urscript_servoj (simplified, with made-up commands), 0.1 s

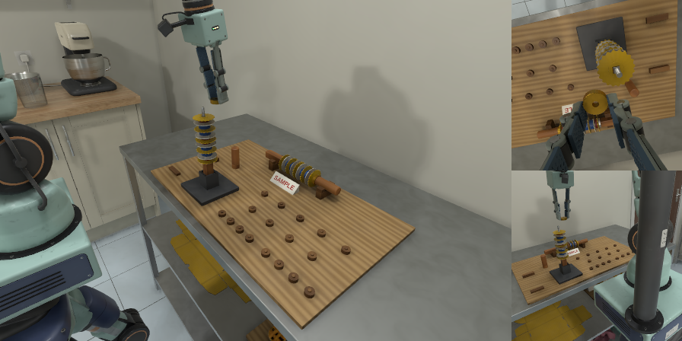R joints -25 3 -14 106 -1 61 8, 467 83 311, 18 1 -98, -6 100 0, 30. Torso joints 394. Base. Camera 92 -548 510, 54 68 -50, 79 -62 1
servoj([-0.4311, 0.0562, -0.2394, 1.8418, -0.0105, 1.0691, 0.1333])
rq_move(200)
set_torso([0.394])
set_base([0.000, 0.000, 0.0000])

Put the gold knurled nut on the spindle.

servoj([-0.4727, 0.0376, -0.2006, 1.8706, -0.0263, 1.0646, 0.2187])
rq_move(218)
